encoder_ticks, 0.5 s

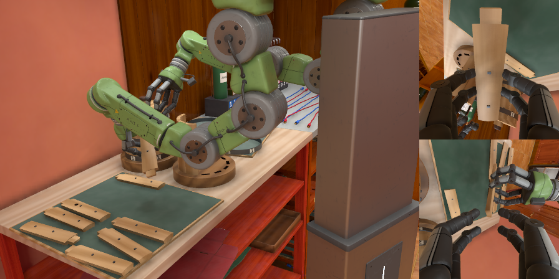R joints -21 29 57 21 81 -118 -46, 567 168 293, -14 66 -74, -37 66 66, 31, tips 19 -23 147, 18 24 147, -18 24 147, -18 -23 147. L joints 29 -14 58 73 99 -144 -76, 497 248 202, 29 -55 -79, 58 75 -31, 40, tips 19 28 146, 18 -28 146, -18 -28 146, -18 27 145. Torso joints 830. Base. Camera -606 755 643, 78 -53 -34, -57 -82 -5
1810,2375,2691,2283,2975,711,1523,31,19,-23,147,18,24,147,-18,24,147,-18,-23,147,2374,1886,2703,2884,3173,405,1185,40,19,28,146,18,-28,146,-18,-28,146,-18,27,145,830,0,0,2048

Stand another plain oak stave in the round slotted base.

1809,2449,2621,2236,3011,720,1511,31,19,-23,147,18,23,147,-18,24,147,-18,-23,147,2388,1926,2679,2874,3238,426,1085,25,19,3,136,18,8,130,-18,8,130,-18,-7,131,830,0,0,2048
